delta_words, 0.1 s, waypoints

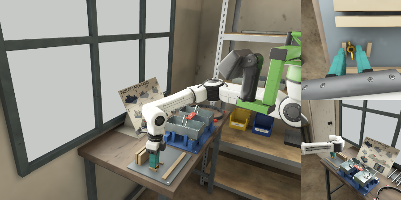R 32 598 819, 0 100 0, 36 0 93, 26. Base. Camera 630, 1 34 94, 100 -2 0

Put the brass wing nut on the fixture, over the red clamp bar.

R down 10 tipaway 0 B500500500
